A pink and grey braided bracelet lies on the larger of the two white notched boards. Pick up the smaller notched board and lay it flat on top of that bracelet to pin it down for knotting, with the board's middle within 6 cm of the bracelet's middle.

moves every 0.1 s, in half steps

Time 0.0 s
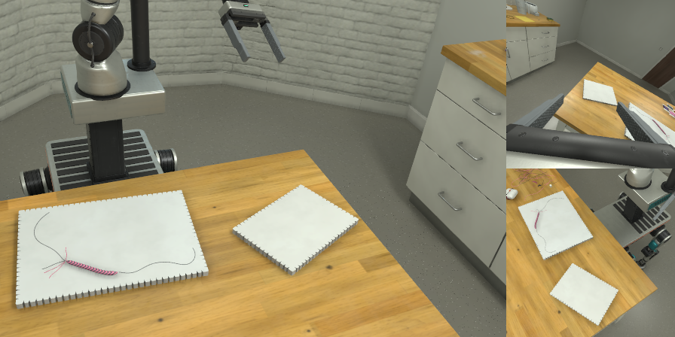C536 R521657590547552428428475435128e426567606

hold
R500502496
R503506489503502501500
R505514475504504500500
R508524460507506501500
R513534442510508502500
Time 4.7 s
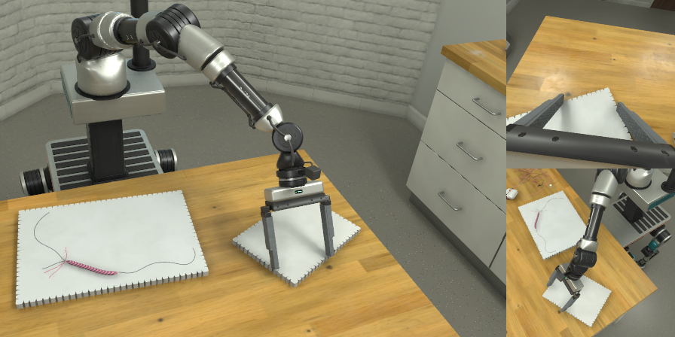C536 R548723469522583449408500461128e465622543

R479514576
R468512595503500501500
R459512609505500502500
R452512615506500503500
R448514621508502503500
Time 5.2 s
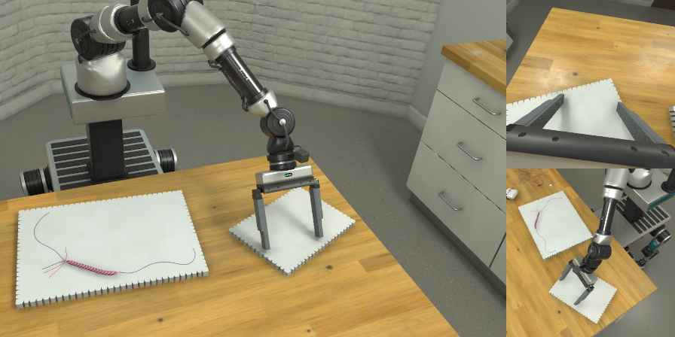C536 R543723486522583449408500461128e465609553

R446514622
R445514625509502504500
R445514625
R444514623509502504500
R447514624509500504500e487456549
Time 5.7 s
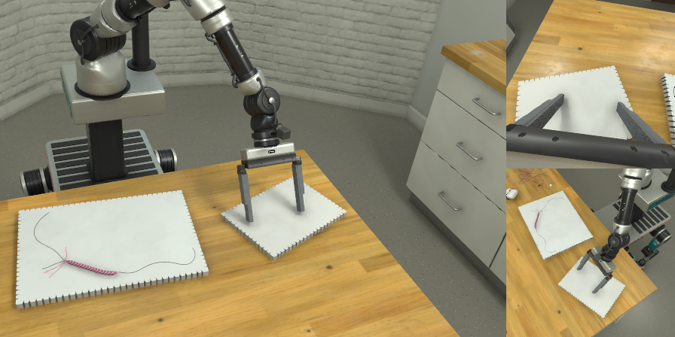C536 R533723509521584450408500462128e465597567

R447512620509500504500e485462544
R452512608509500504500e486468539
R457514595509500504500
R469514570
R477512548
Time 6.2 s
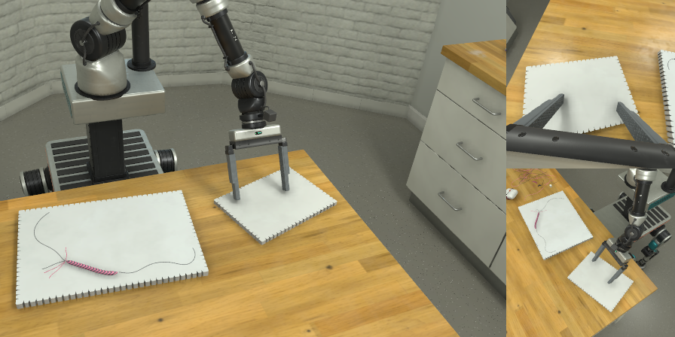C536 R524723528519586454408500462128e462590575

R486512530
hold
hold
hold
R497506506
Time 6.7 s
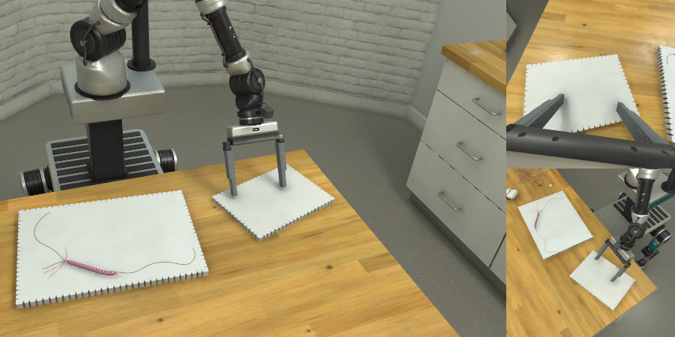C536 R523723531519587454408500462128e461589577

R497498504
R498482505502498504500
R500466504498498505485
R500452518490494512500
R495448539481490519469
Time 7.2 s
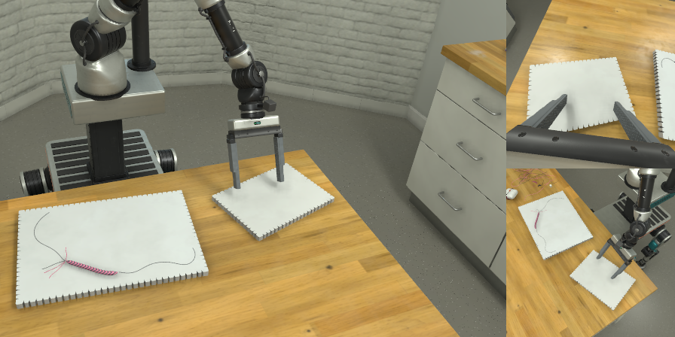C536 R523719532517587453408497461113e459587577

R491456570470484529500
R485464593463478537473
R483472610457476543500
R482480617451474545478
R482484622450474546500
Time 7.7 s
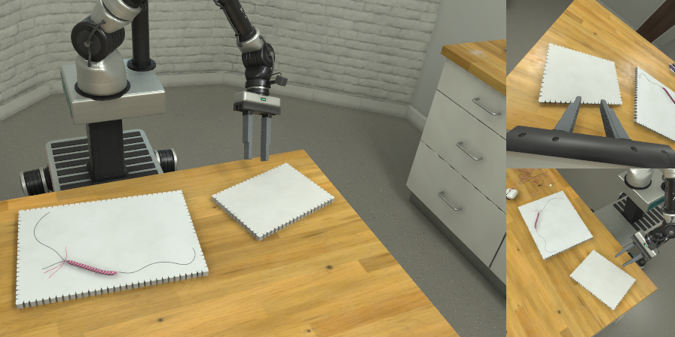C536 R520712552504573432421461453046e464587591

R483488624450472546500
R485490623451474548500
R484492625451474548500
R487494626451474548500
R487496626450474546500
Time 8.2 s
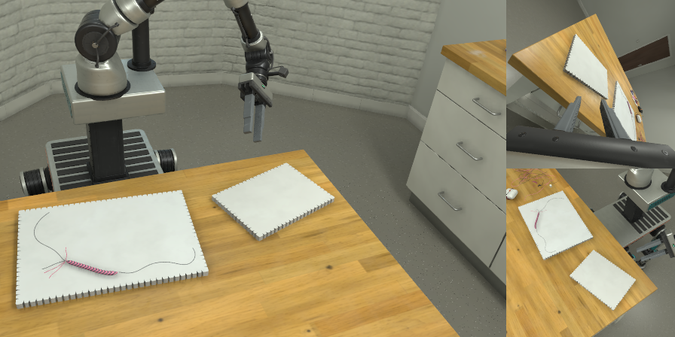C536 R517710577499547412449424460046e477600612

R488504621451474545500
R490518616451474545500
R492538601453474544500
R495558581455476544500e519640614
R499568555458476540500e504636608
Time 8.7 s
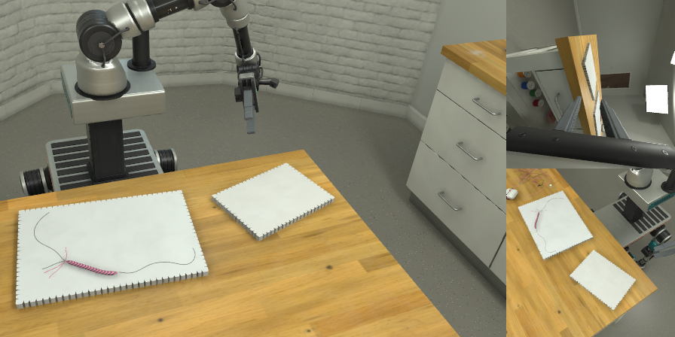C536 R515716598506516401482403483046e484623635

R501570533462478535500e492622597
R501558515470482529500e487598574
R501542506479488520500e486570552
R501524502e489536531
R501512502496496505500
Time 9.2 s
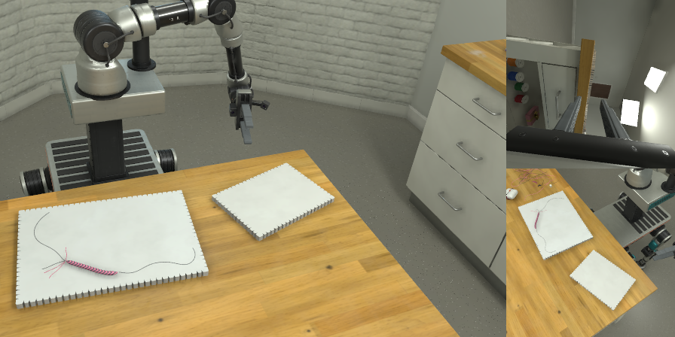C536 R515725601514500401499400500046e482643649

hold
hold
hold
R500494500
R500484500
R501468497
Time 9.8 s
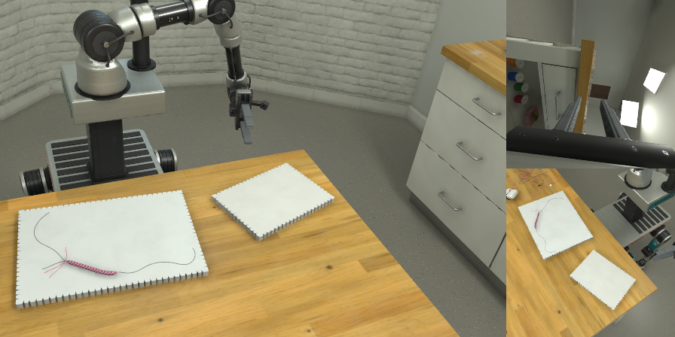C536 R515725601515500401500400500046e482642650

R501454497
R501442493504502498500
R500436487506504495508
R501436475511508490500
R500440464514510484518
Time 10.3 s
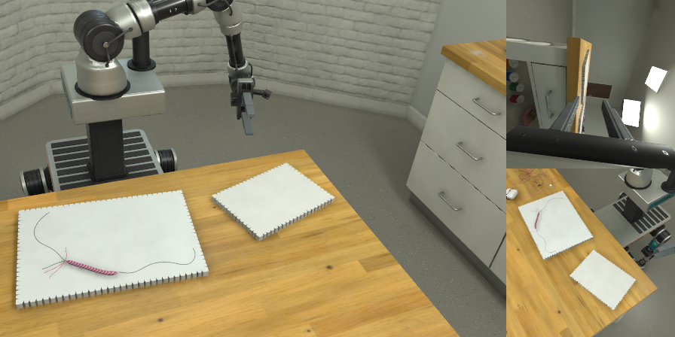C536 R515714599514503401497400497054e481631647

R500450453520512478500
R501462441525514474511
R501474432527518470500
R503482427529520469512
R502486425531520468500
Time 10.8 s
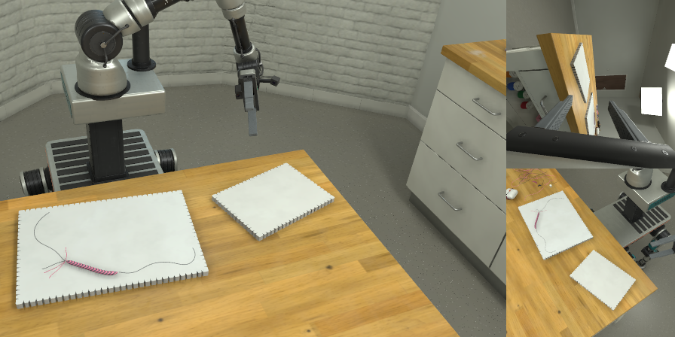C536 R516706588505518402479404482088e479615636

R504488426533518467511
R503490427534518466500
R504492426534518466511
R504492426533520467500
R505494427533520467511
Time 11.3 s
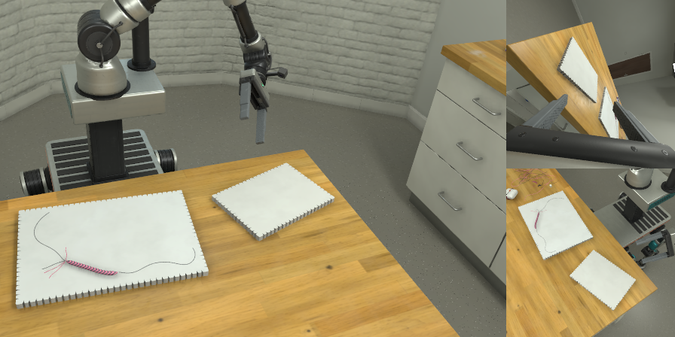C536 R516704573499539408455418465110e475601622

R505498427533520467500
R507502427532520466507
R507504427533518467500
R508506428533518467500
R507508431534518466500
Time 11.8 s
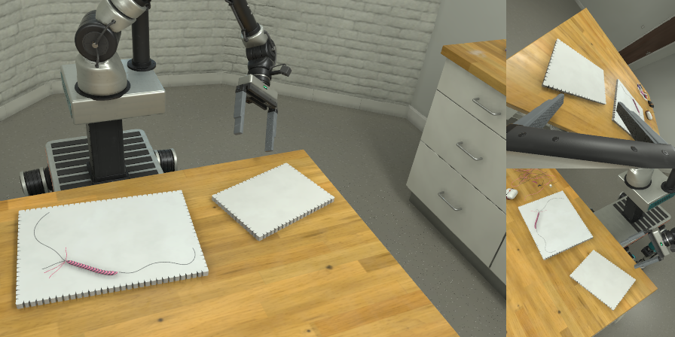C536 R518704558499559419433440457128e468590608

R509510430533520465500
R509510430533520465500
R508510428533518467500
R509508430533518467500
R511508429533518467500
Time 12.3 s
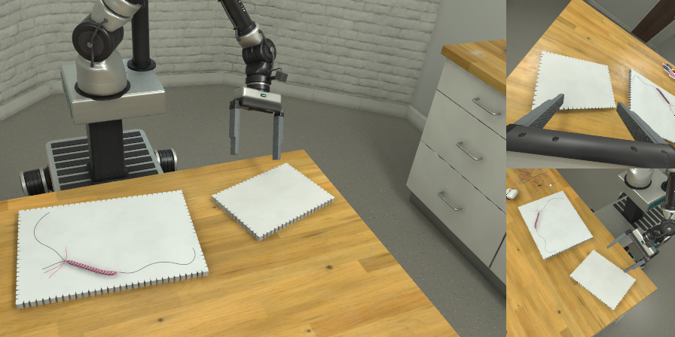C536 R519706545504574433417466456128e461584596

R511506434531518468500
R509506439529516469500
R509504448525514474500
R507502458520512478500
R507502469515508485500
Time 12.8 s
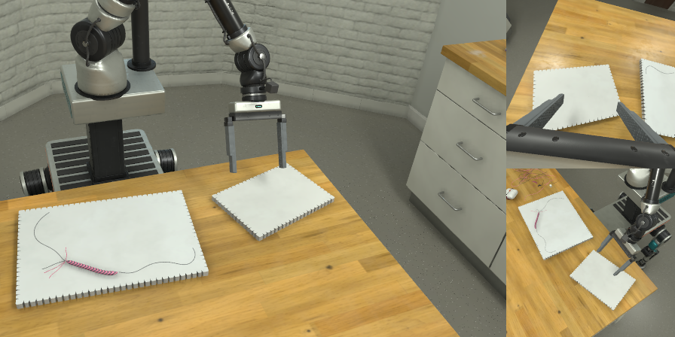C536 R521708532515585450407494463128e455582586

R505502479511506490500
hold
hold
R499500498
hold
hold
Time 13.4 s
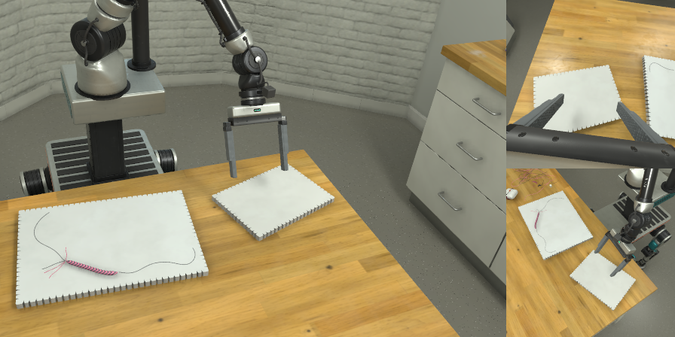C536 R522708529517587453406500465128e454581583

R502502490
R505506479
R511510456
R517516437497500499500
R523518414
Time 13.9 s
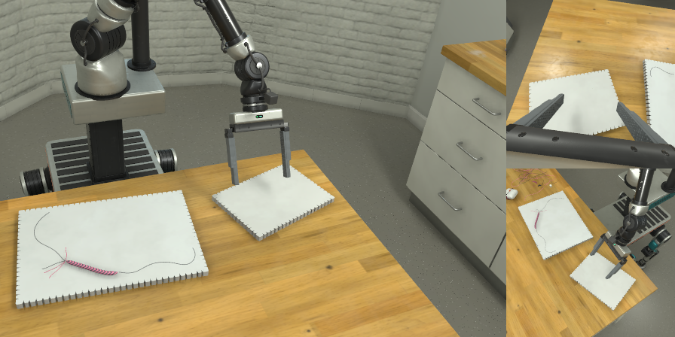C536 R523709524517587453406500465128e455583580

R525522399
R527522391497502499500
R528524389
R527526396
R524530402496500497500
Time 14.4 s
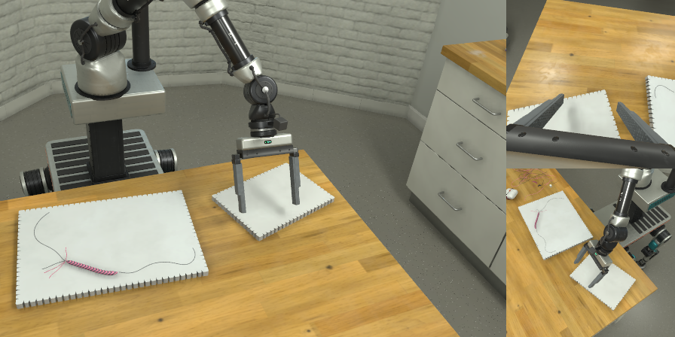C536 R529714503517586452406499466128e460593568

R518536421
R515540443
R509544466499500498500
R506542486
R502536504
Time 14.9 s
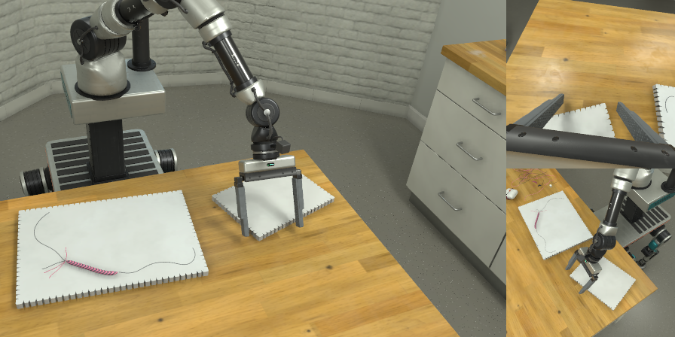C536 R532723492518585451406500466128e464601560

R501526515
R500516531
R496506545
R486502564
R477500582503500501500e507468562
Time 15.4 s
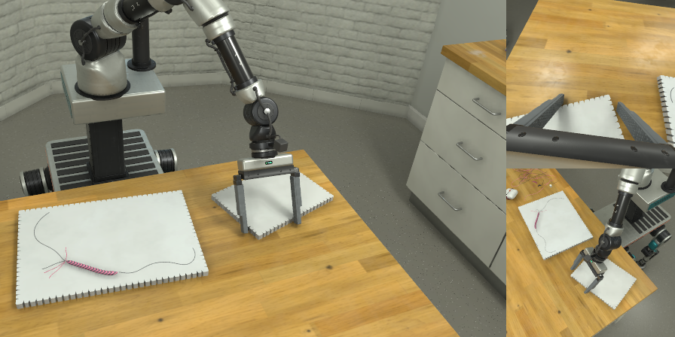C536 R531725499518585451406500466128e467601565

R467502598
R459502609506500503500
R452502612
R450504612
R453506601505498506500
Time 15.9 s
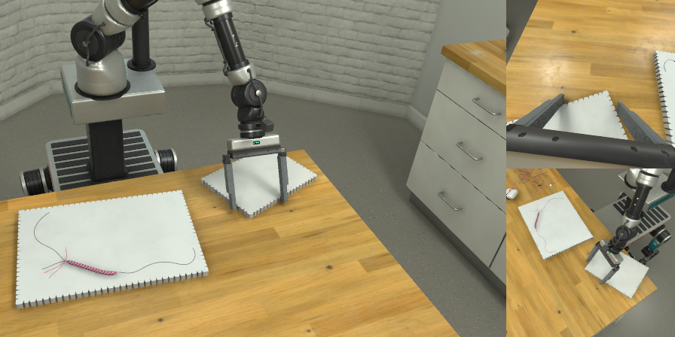C536 R523725520518586453406501466128e467593581

R461504586
R471504562
R479504542
R490504523
hold
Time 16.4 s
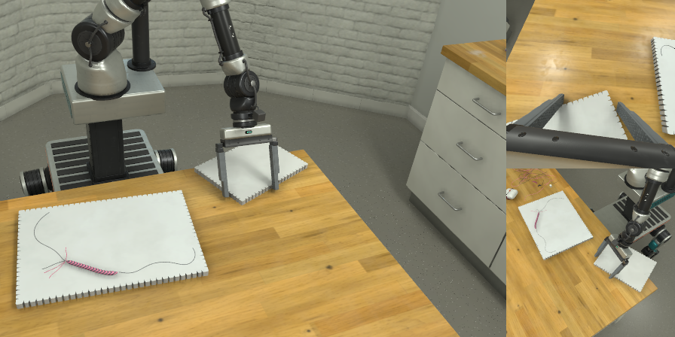C536 R518725531517587454406501466128e466589589

hold
R498502501501500502500
hold
hold
hold
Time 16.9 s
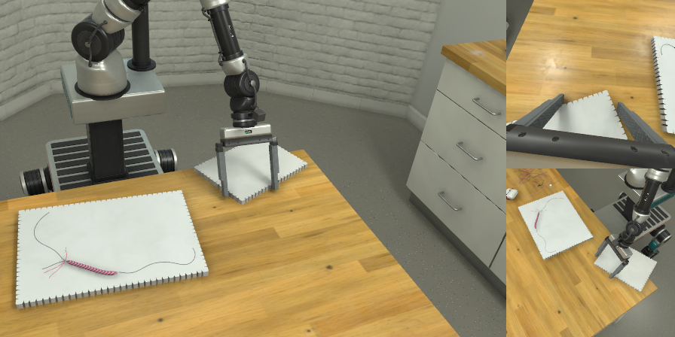C536 R518725531517588455406500467128e466589589

R501494497
R501486497
R503472496499498503500
R503458501496498505486
R503450519490494512500
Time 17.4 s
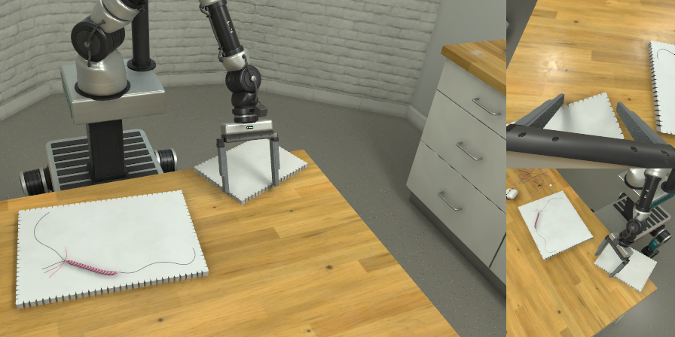C536 R518722531516588454406499466127e463587587

R501448540483490520463
R499454572474486529500
R497462594466482538473
R496472615460478545500
R495480624456476550477
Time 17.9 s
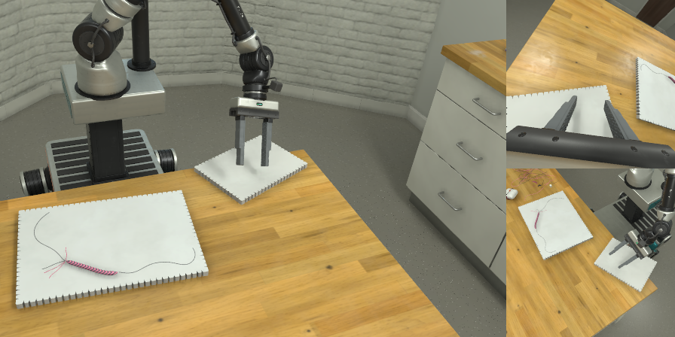C536 R517713547502579438414470458056e463586598

R495486629455476553500
R496488631454476551500
R496490631454476551500
R496492631454476551500
R498492632455476553500e546594616
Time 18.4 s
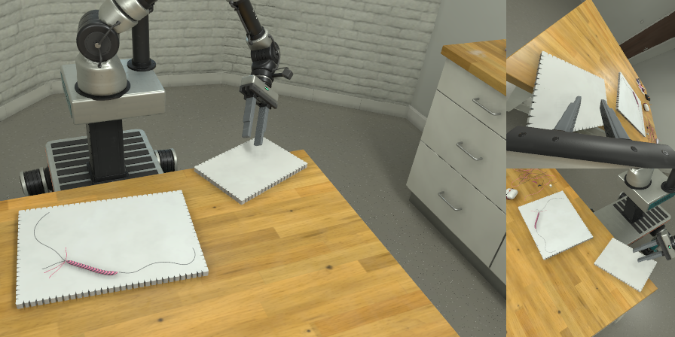C536 R517710573491554416440430461046e474598617

R501494632455476553500
R500498631454476551500
R501508623454476551500
R501528607456476550500
R504550586458478549500
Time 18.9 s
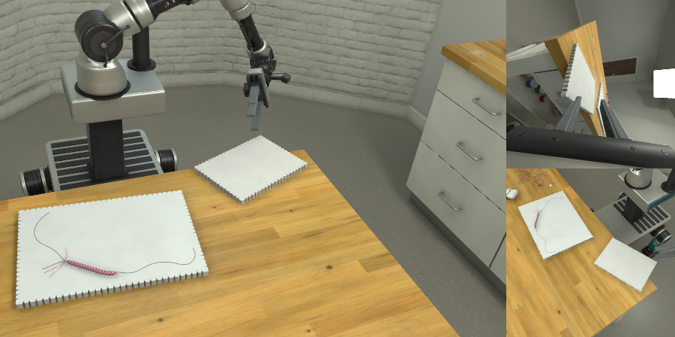C536 R517712598493522403475405480046e480620640

R504568556460478545500
R503576532466480538500
R503568514473484530500
R503552505482490521500
hold
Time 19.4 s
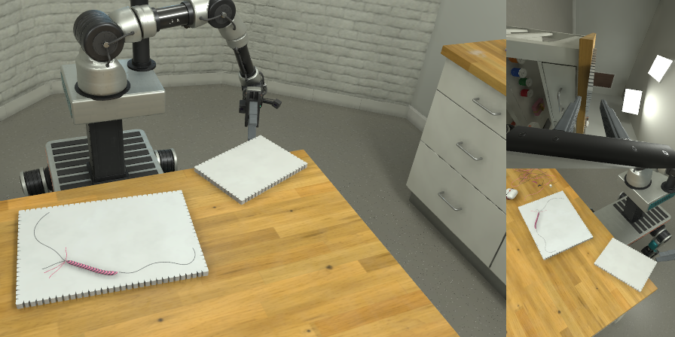C536 R517724604501502400498400498046e482646650

R500514500
hold
R500502500500498500500
R500502500
hold
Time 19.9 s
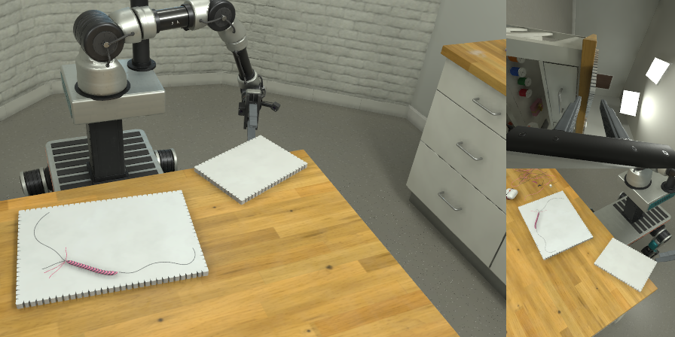C536 R518726604502500400500400500046e482649651

R500500496
R502500486
R501500468
R500500448
R502500434
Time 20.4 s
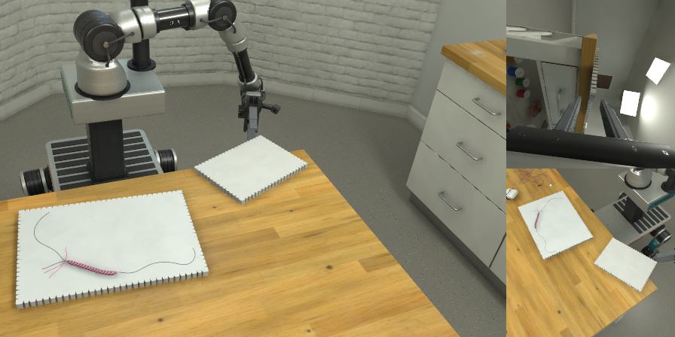C536 R518726599502500400500400500046e483648649

R503500427
R502500429
R501500436
R500500448
R500500464
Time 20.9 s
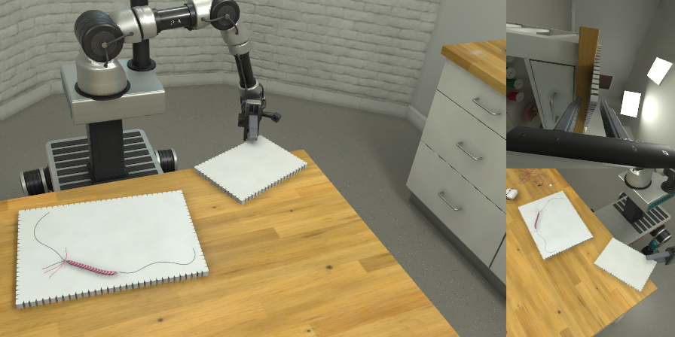C536 R518726586502500400500400500046e486645644

R500500478
hold
hold
hold
R500500500500500500460
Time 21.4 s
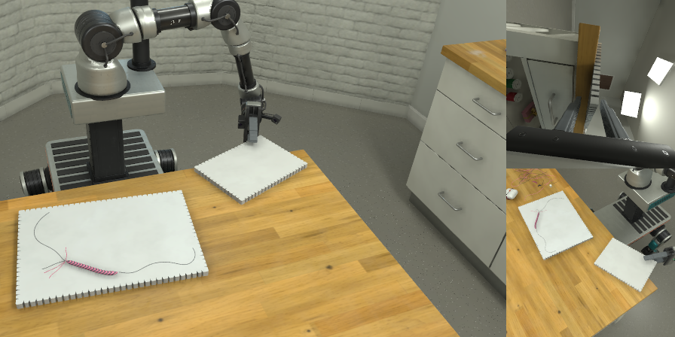C536 R518726584502500400500400500046e486644642

R500500500500500500460
R500500500500500500460
R500500500500500500479
hold
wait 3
R500490500
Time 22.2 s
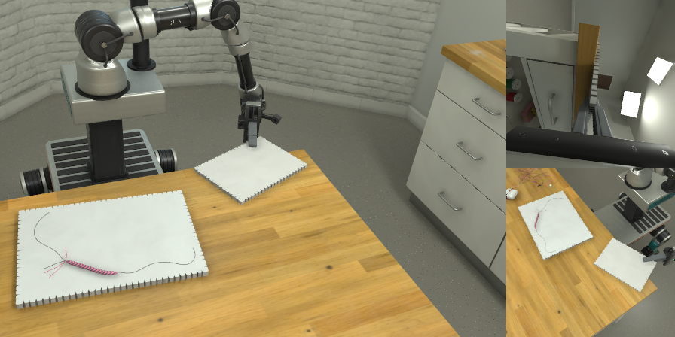C536 R518726584502500400500400500010e486644643

R499478498
R492456488500502500500
R484438477502504499500
R473426460503506501500
R464422449503508501500
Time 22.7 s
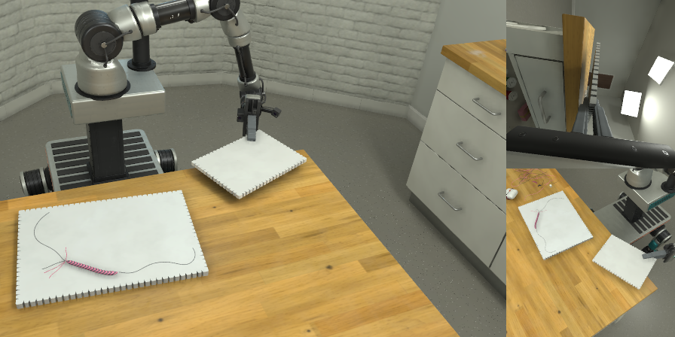C536 R516718581501501400500400499010e485635640

R464434449503508501500
R469448457503508501500
R481468472
hold
hold
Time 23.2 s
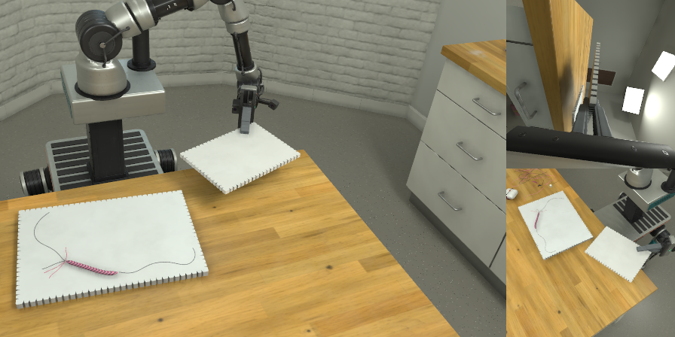C536 R511708573497503400500400497010e484623635

R499498498498500501500
hold
hold
R493498490500502500500
R484496477
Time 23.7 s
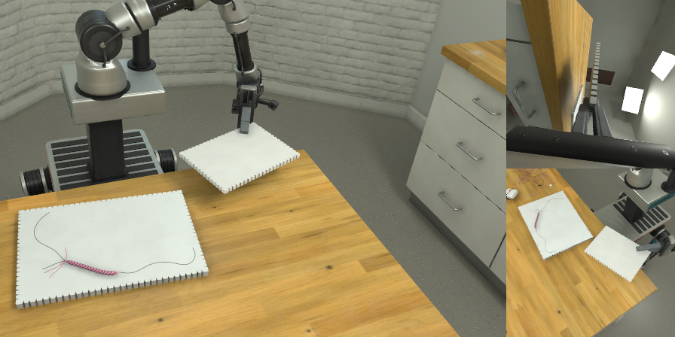C536 R510707572496503400501400497010e484623635

R466492452503506501500
R451488431505510502500
R433484406508514503500
R423482391510516502500e493448443
R415480380510518502500
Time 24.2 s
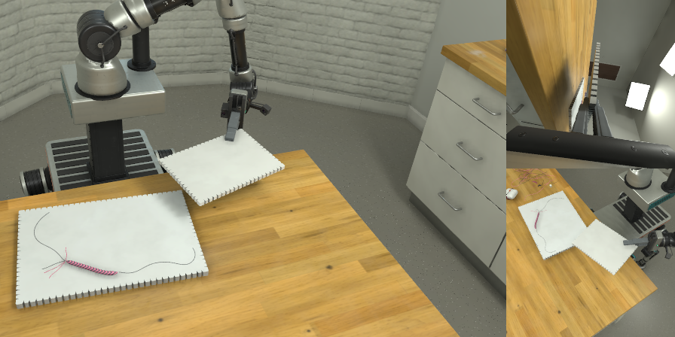C536 R499705556489507401501400492010e483616627

R413480376510518502500
R413482376510518502500
R413484376511518503500
R412488377509518504500
R412492377509518504500
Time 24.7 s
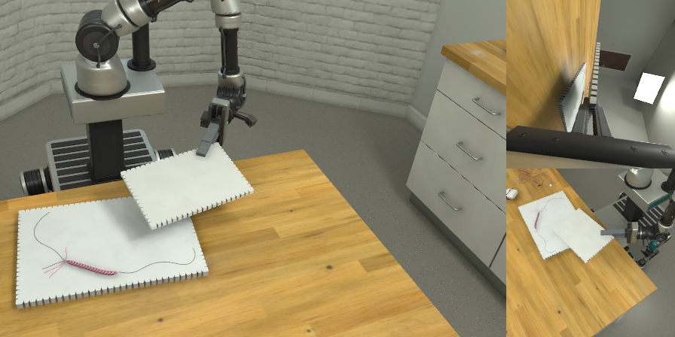C536 R482702530477514404502401485010e481607613

R411494375508518503500
R412494377510518502500
R412494377510516502500
R412494377510516502500e483484423
R412496377510516502500e483490423
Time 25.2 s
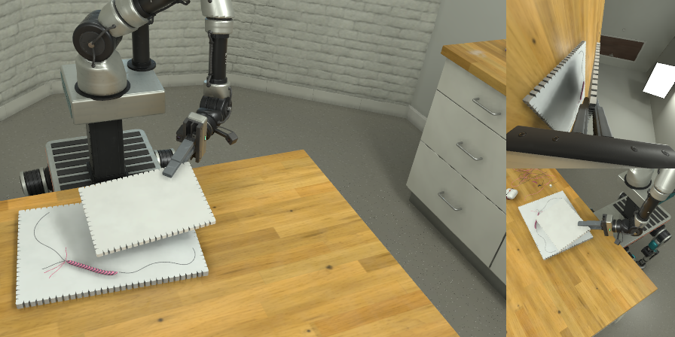C536 R464701505465520408501402478010e479603596

R413496376510518502500
R416498381510516502500
R422500387508516503500
R432510404508512503500
R445520420505510502500
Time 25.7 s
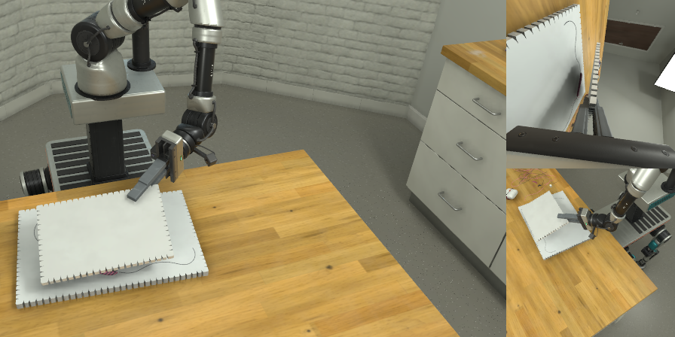C536 R448701482455525415500404472010e476603580

R462530443
R476536463
R487532480
R494524488
R497514495
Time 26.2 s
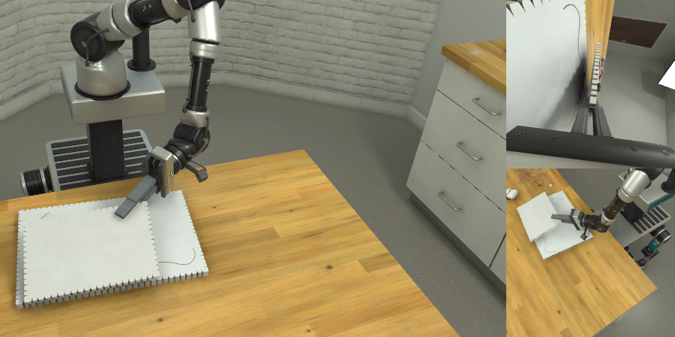C536 R444707476453526416500404471010e477609573

hold
R500502500
hold
hold
R500500500500500500530
hold
